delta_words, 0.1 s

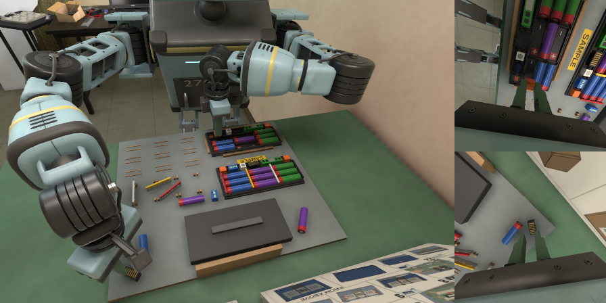R -183 485 179, 1 100 1, -33 1 -95, 18. L -17 477 573, 1 100 -1, 26 -1 -96, 15. Base. Camera 546, 2 71 71, 100 -3 0

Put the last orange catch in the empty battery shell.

R left 2 down 3 near 5 tipaway 0 L left 21 down 6 away 25 cw 1 close 2 B500500500
